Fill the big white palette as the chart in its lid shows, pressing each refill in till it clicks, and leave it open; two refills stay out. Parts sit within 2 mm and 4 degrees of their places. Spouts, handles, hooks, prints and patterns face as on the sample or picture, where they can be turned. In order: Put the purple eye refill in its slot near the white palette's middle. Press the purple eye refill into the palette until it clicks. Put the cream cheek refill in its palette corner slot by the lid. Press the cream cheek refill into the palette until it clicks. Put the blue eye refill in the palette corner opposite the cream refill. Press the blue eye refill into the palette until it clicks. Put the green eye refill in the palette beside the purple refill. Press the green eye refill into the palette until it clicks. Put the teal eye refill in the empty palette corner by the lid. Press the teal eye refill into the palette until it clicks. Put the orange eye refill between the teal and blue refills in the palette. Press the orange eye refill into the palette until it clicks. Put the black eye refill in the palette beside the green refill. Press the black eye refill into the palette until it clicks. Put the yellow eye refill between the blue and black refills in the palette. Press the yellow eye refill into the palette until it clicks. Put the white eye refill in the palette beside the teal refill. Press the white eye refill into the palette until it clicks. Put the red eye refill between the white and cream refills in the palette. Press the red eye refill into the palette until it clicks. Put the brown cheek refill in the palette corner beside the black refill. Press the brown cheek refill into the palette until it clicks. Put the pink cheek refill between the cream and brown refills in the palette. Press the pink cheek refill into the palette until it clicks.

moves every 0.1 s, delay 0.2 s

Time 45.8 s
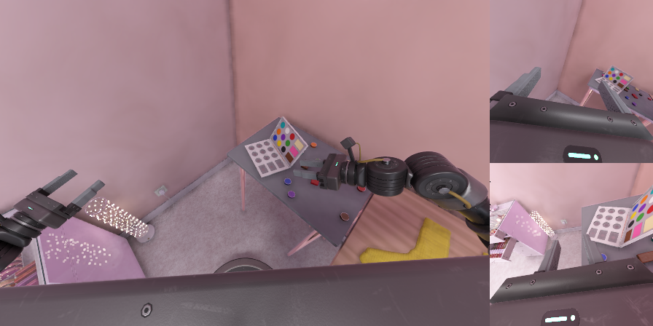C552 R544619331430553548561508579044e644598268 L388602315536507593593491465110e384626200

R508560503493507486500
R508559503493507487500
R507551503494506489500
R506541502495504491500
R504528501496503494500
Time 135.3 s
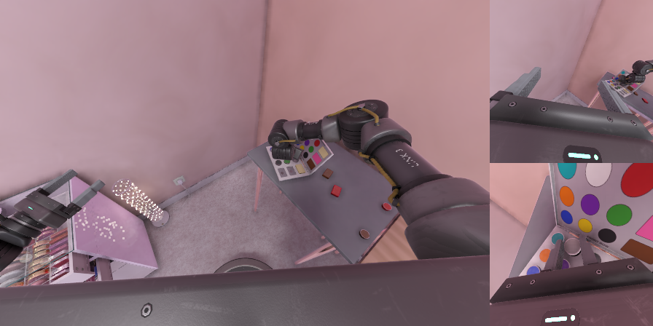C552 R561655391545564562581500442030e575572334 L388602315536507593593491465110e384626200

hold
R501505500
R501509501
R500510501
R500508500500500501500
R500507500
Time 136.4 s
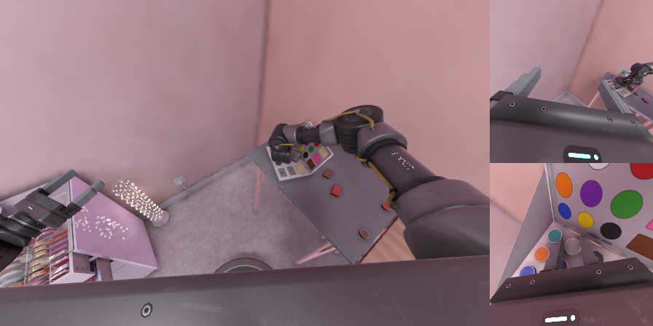C552 R561660391545564562581500442039e575575334 L388602315536507593593491465110e384626200

hold
hold
R500494499
R500489499
R500488500
R500493500500500500483
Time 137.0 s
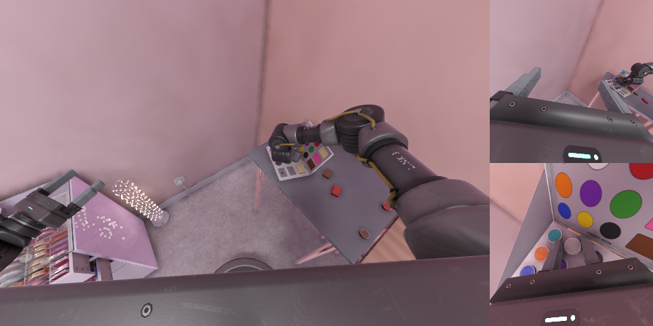C552 R561658391545564562581500442035e576574334 L388602315536507593593491465110e384626200

hold
R500500500
R500502500
R500503500
R500505500
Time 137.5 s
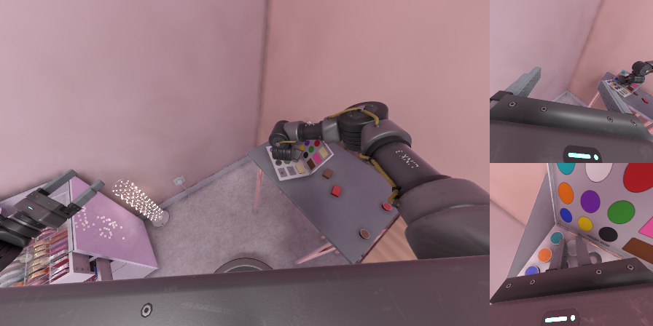C552 R561657391545564562581500442018e576572334 L388602315536507593593491465110e384626200

R500507500
R501514501
R501519501
R501520499
hold
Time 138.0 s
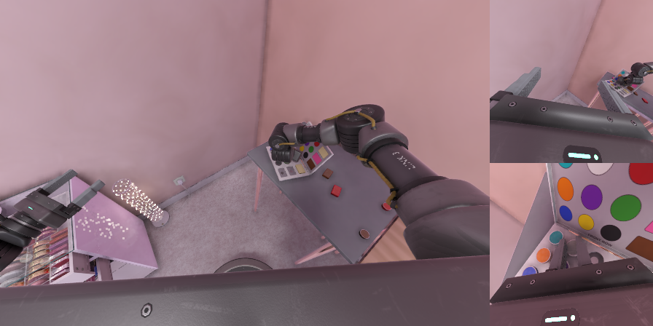C552 R562659393545562564581501442018e575575335 L388602315536507593593491465110e384626201

R502520500
hold
R502518498
R501510498
R501501500
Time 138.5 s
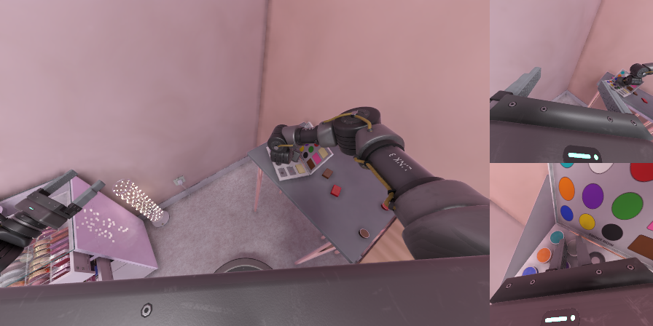C552 R562659393546561565581501442018e574576335 L388602315536507593593491465110e385626201

R501494500496500502500
R501488495497500502526
R499484483498499502500e507484502
R499486470497498502500e503478503
R500493458495498503500e501474504
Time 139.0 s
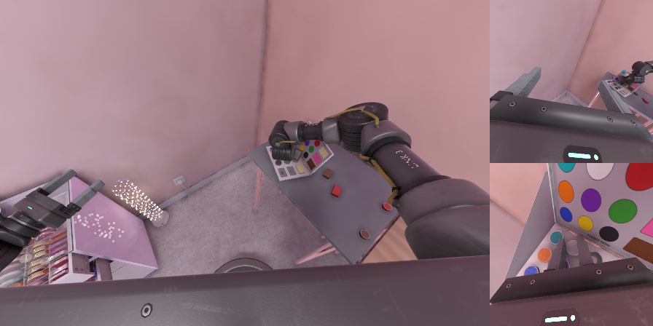C552 R561655388544565562582500442036e577571334 L388601315536507593593491465110e384626200

R502500449494498504500e499474504
R507503444493498504500e497474503
R514504444493498504500e497474502
R524504448493498504500e512482498
R534504454494499503500e530492496
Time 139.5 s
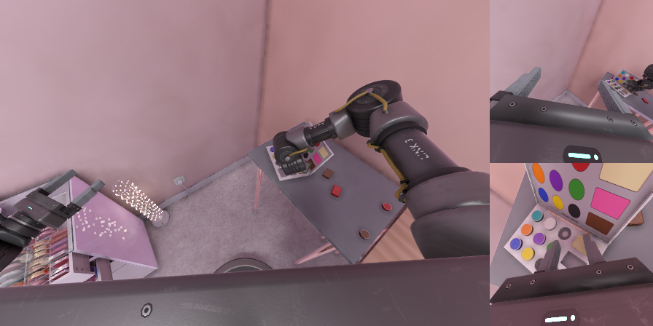C552 R563654366537573558584500446044e577561336 L388602315536507593593491465110e384626200

R543502463495500503500e545496491 Le500499500
R549502469496500502500e553497486
R551501473497501501500e562501480
R551498476498502501500e566499471
R553499477499504501500e568499465
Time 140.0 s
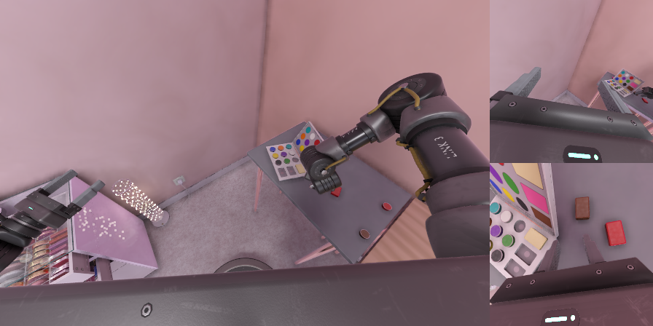C552 R585655345532579552585500447044e599556330 L388602315536507593593491465110e384626200

R553500478500504500500e572507455
R553499479500505500500e576513438
R554500478500506500500e575518424
R556499478501506499500e567515416
R556500477502506498500e554508416
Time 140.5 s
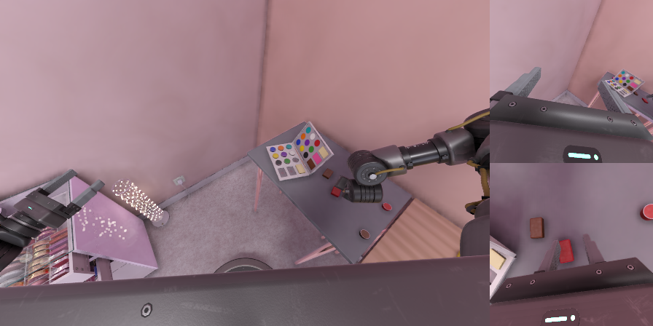C552 R609655335535580548581500441044e629558311 L388602315536507593593491465110e384626200

R554500478502507498500
R552501479502507499500
R545504481501506499500
R536504485501504499500
R525504490501503499500
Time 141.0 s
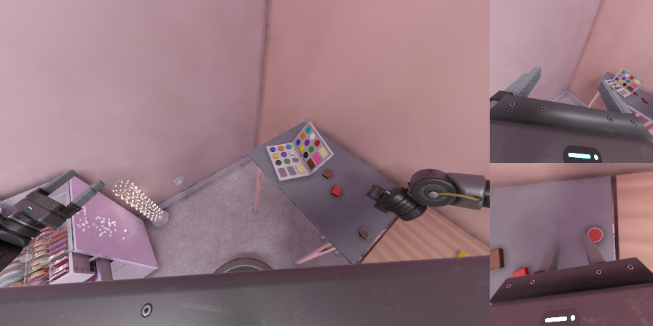C552 R639656323543578545572500431044e656561266 L388601315536507593593491465110e384626200

R516504493
R507502497500501500500
R502501499
hold
hold
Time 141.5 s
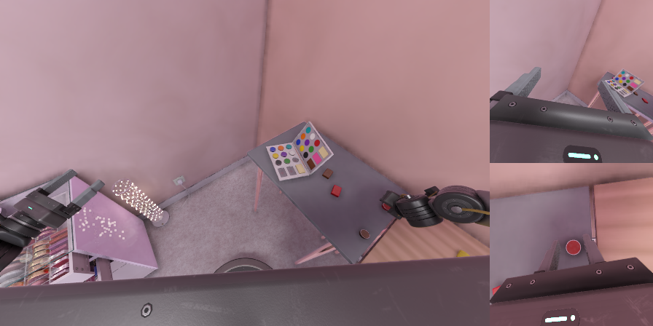C552 R647657320546577544570500429044e658560258 L388601315536507593593491465110e384626200

hold
R500507500
R499514499
R499514499
R499508500
R500503500
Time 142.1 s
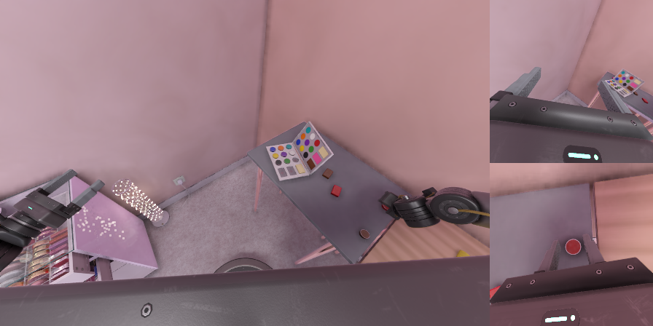C552 R646661319546577544570500429044e657561260 L388601315536507593593491465110e384626200

hold
hold
R500500500500500500476
hold
hold
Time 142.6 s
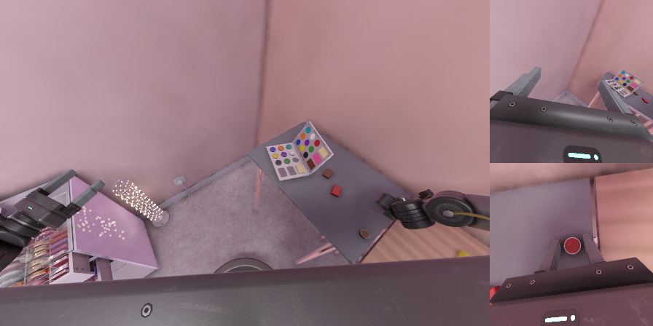C552 R646662319546577544570500428044e657562260 L388601315536507593593491465110e384626200

hold
R500499500
R499494501
R497488502
R489483506500498501500
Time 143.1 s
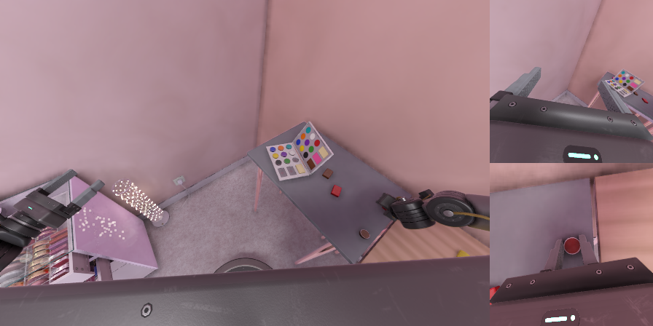C552 R646661319546577544570500429030e657561260 L388601315536507593593491465110e384626200

R480482512499496502500
R466486520497494502500
R455492527496492503500
R448497528496491503500
R445499526496491503500
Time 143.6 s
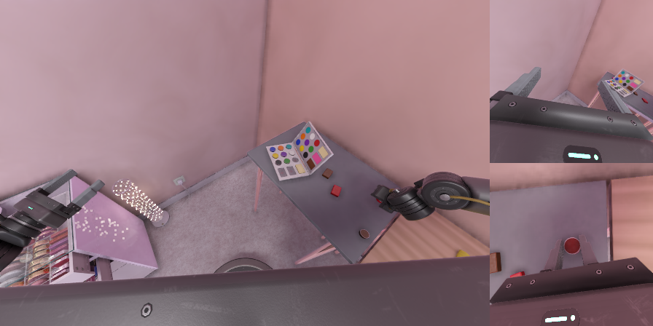C552 R636654326540579546575500433030e656561265 L388601315536507593593491465110e383626200

R444499521497492502500
R443499517497493502500
R442499516498494501500e452499567
R442498515498494501500e443488567
R443498516498495500500e435482565
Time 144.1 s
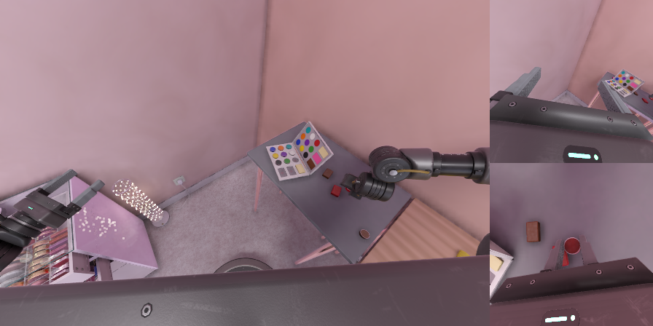C552 R607654337530584546584501445030e642563295 L388601315536507593593491465110e384626200

R445498517499497500500e430482556
R445498521e426482548
R449498525500501500500e434487535
R455499534501505499500e442495525
R463501541503508498500e444496519
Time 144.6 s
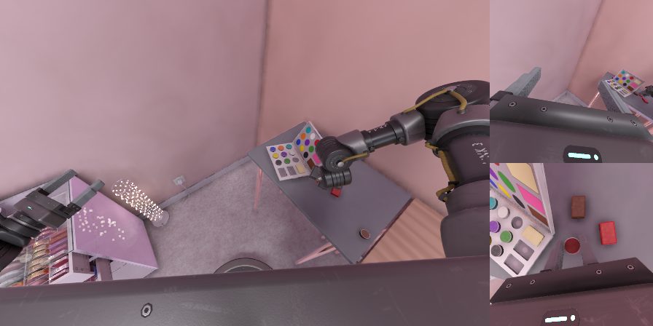C552 R577652348527584546586500450030e602554329 L388601315536507593593491465110e384626200

R474503548505512498500e447495515 Le500500500
R483503552505514497500e454501511
R492503547504514497500e466509506 Le498503501
R496504539504512497500e472511504
R501505526503508498500e481512501
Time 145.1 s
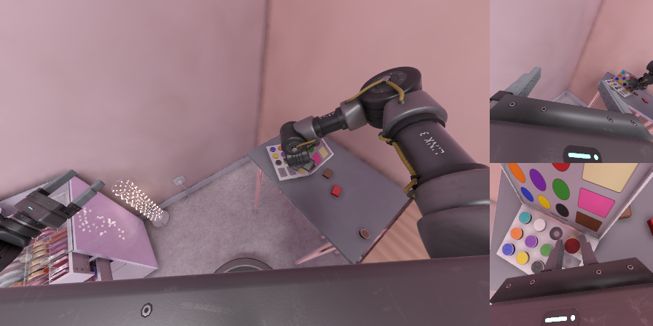C552 R564653371541580544574499433030e578555336 L388601315536507593593491465110e384626200

R502504516502505498500
R502502508501503499500
hold
hold
hold
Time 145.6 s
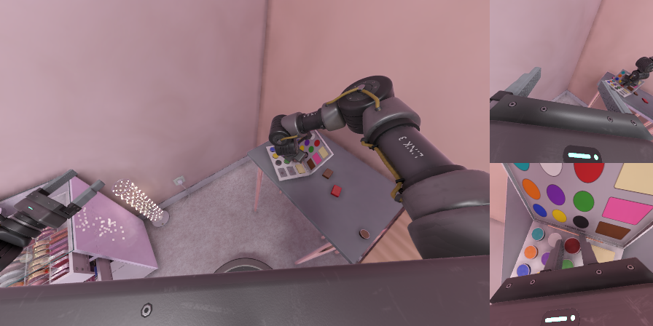C552 R564656380547577543567500426030e571559336 L388602315536507593593491465110e384626200

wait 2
R500505500
R501509500
R501510500
R501508500501500500500
R500507499
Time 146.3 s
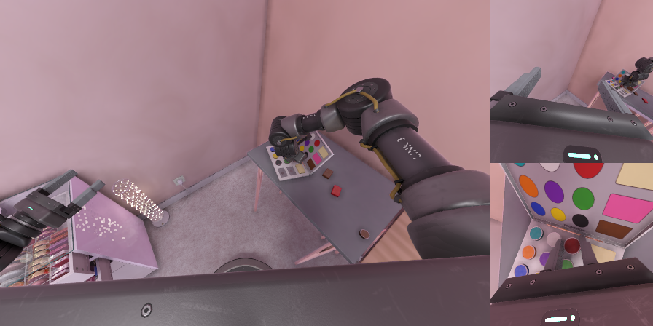C552 R564658380547577542567500426030e571561336 L388602315536507593593491465110e384626200

R500506499500500500510
R500504500500500500505
hold
hold
R500500501
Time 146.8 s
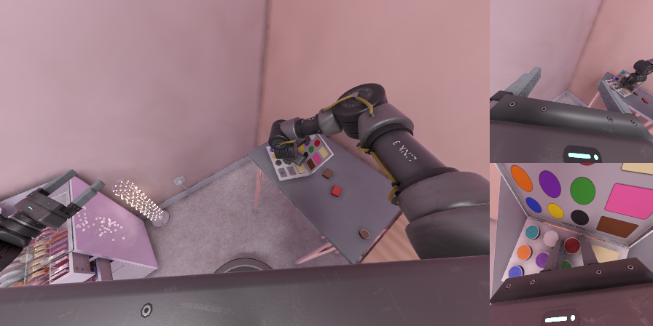C552 R564661380547577543567500426035e570563336 L388602315536507593593491465110e384626200

R500495501
R501489501
R501489500
R500493499500500500483
hold
R500500501
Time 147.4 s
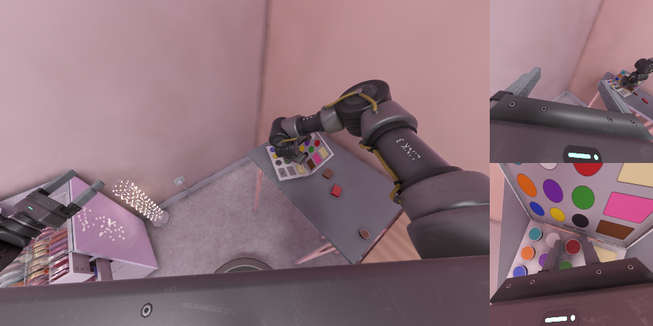C552 R564657380547577543568500426035e571560336 L388602315536507593593491465110e384626200

R500502501
R500503500
R500504500
R501507500
R501514500
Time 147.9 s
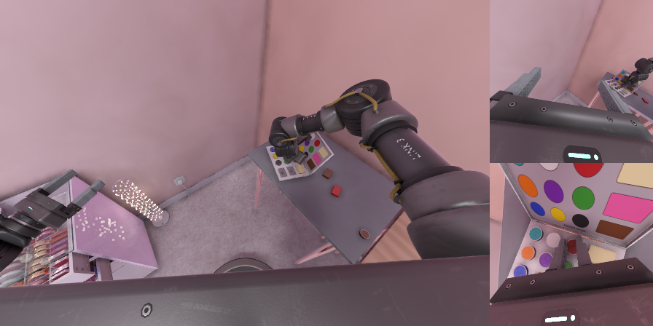C552 R564658380547577543567500426018e571561336 L388602315536507593593491465110e384626200

R501520500
R502520500
R502521500
hold
hold
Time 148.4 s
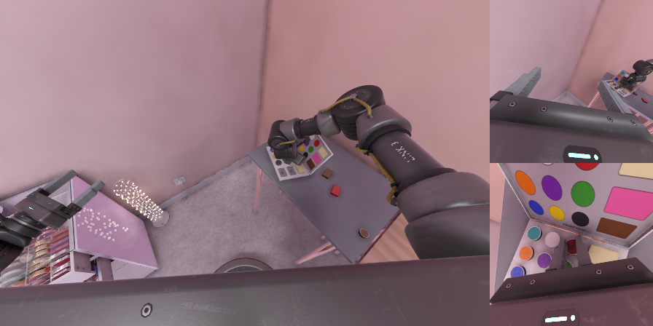C552 R565660382548575545567501426018e571564338 L388602316536506593593491465110e385627202

R501511500
R500501500
R500494498497499503500e508486501
R500488496499497502500
R500484489500493501500
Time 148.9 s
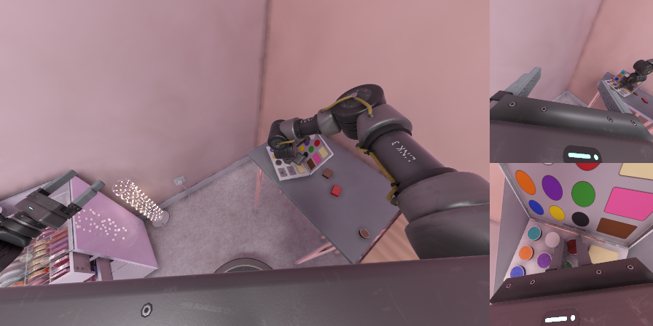C552 R564659380548576543568500426018e571561336 L388602315536507593593491465110e384626200

R500484483500489500500
R502490477499485500500
R502494475500482500500
R502496473500480500500
R502497472500480500500
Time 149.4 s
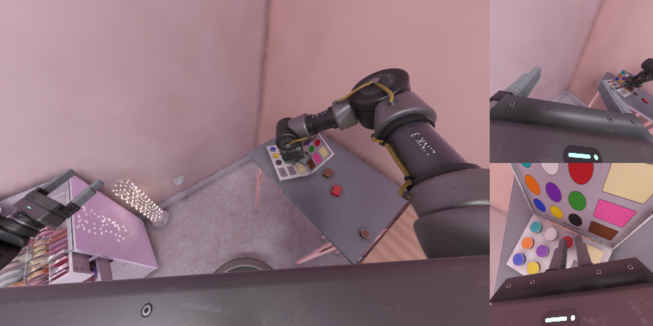C552 R565652374540577550578500437018e578554336 L388601315536507593593491465110e384626200

R502499473499480500500e536503492
R504500475499480500500e549513485
R507502477500480500500e562520478
R510502480500480500500e571522466 Le500500499
R512502483500480500500
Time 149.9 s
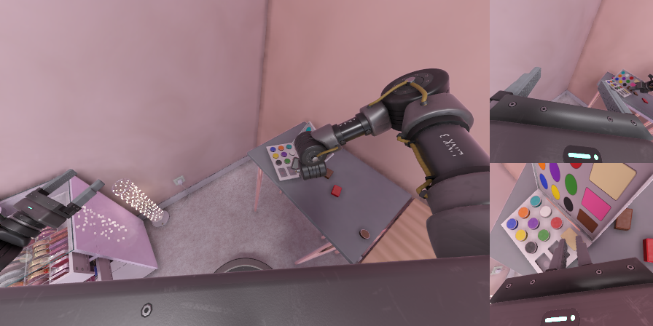C552 R566652360520577560595500469018e595555332 L388602315536507593593491465110e384626200

R513502486500481501540
R515500491500481501540
R518501495500481501540e560514437
R521501500500480501533e550511440
R523501503501479501500e537503449
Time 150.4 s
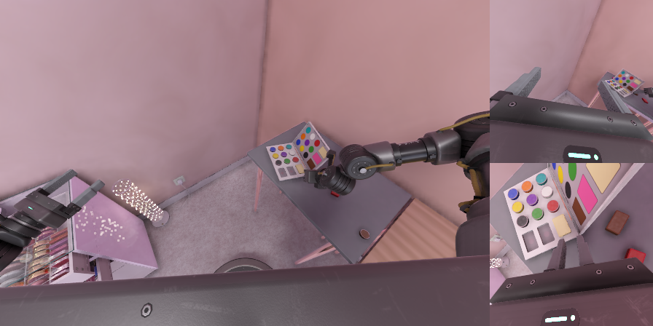C552 R572653351497578563600500505036e636564304 L388602315536507593593491465110e384626200

R523500506501478501500e525496461
R522502507501479500500
R522502509500479500500
R521502510500479500500
R521502511500479501500
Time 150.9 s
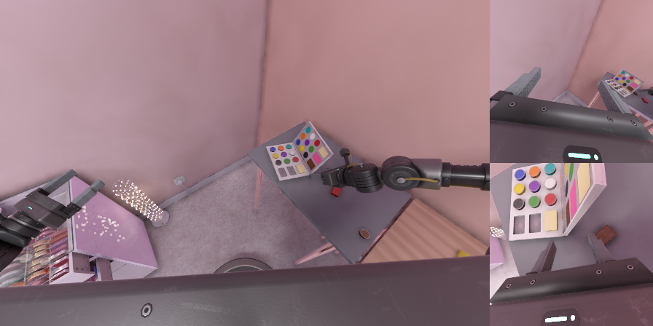C552 R583653353477578559593500537062e647564287 L388601315536507593593491465110e384626200

R519503512500480501500
R517505511500482500500
R513506509500485500500
R510507506500489500500
R506506504500493500500
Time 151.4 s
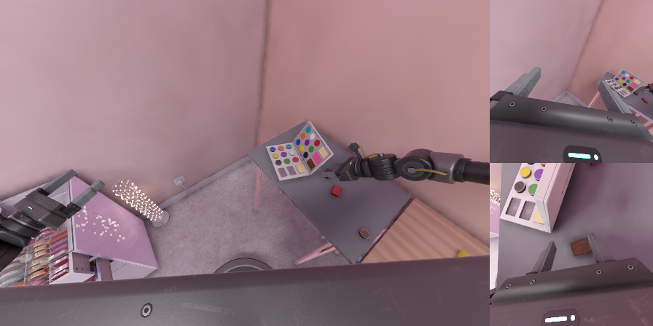C552 R593655358457577547574500567062e649562284 L388601315536507593593491465110e384626200

R504504502
R501502501500499500500
hold
hold
hold
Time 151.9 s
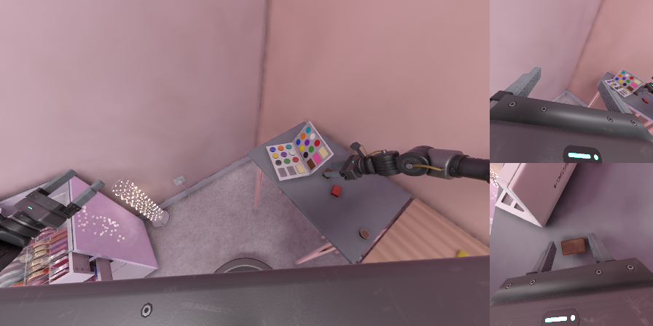C552 R596657360452577541565500576062e648563286 L388601315536507593593491465110e384626200

R500507500500504500500
R500513500500508500500
R500513500500507500500
R500507500
R500503500
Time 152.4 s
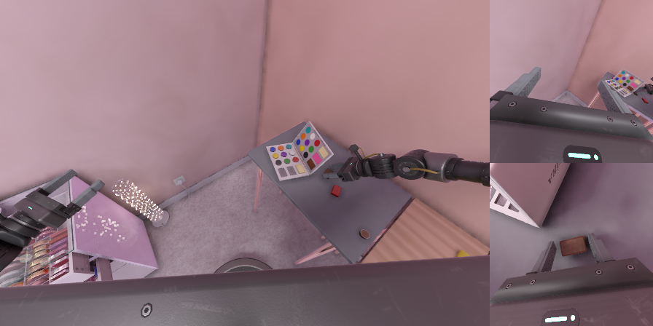C552 R596661360455577545571500571062e648565286 L388601315536507593593491465110e384626200

hold
hold
R500500500500500500476
hold
hold
hold
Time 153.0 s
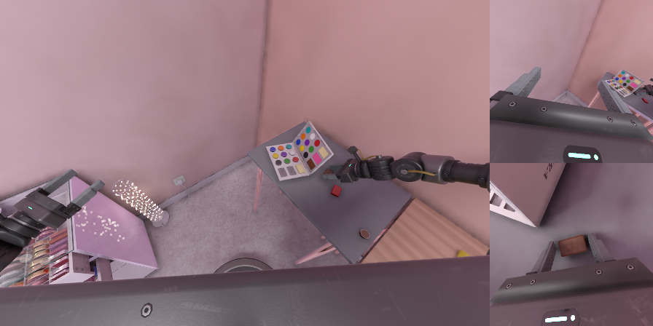C552 R596662360455577545571500570062e647566286 L388601315536507593593491465110e384626200

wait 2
R500499500
R499494500
R498488498500499500500
R494483492500496500500
R490482485500492500500
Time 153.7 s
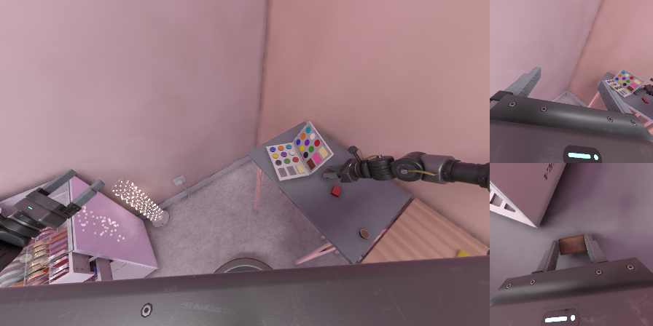C552 R596661360455577545571500570049e648565286 L388601315536507593593491465110e384626200

R483486476500487500500
R477492470500483500500e503493495
R471496469500481500500e500495501
R466498473500480500500e496496509
R460499478499480500500
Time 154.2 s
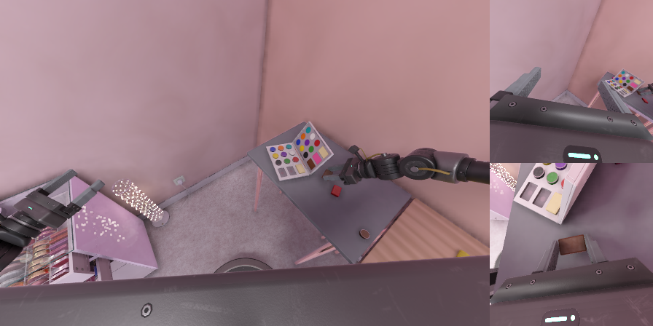C552 R589654351449577537558500581049e650562282 L388602315536507593593491465110e384626200

R454498484499481500500
R450498492499481500500
R449498500500481500500
R452497509500481500500
R458499516500481500500e463497545
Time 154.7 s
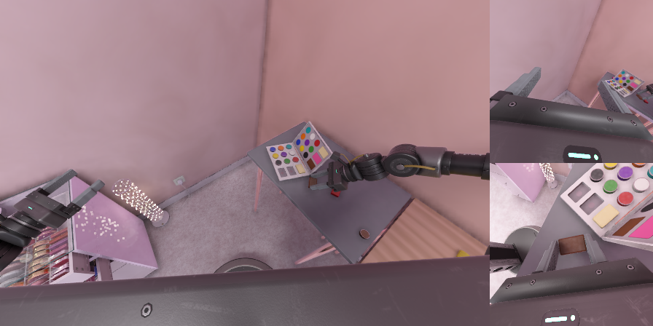C552 R565653341439578515524500597049e642561297 L388601315536507593593491465110e384626200

R464500525500481500500
R470502530500481500500
R478504529500484500500
R484505526500488500500
R490506519500492500500
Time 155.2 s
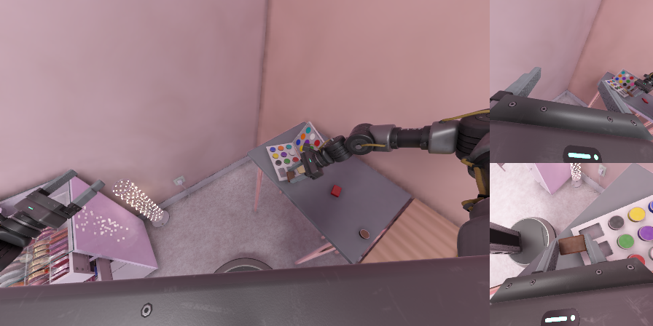C552 R547653350437578495493500600049e625561315 L388602315536507593593491465110e384626200

R495504513501494500500
R498503506
hold
R500500500
hold
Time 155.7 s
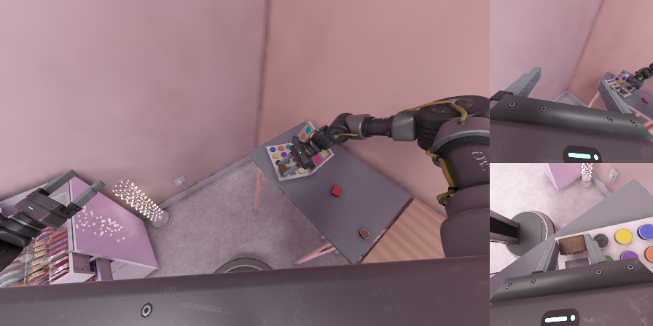C552 R542656359438578486478500598049e613562323 L388602315536507593593491465110e384626200

hold
hold
R500505500
R500509500
R500510499
R500508500
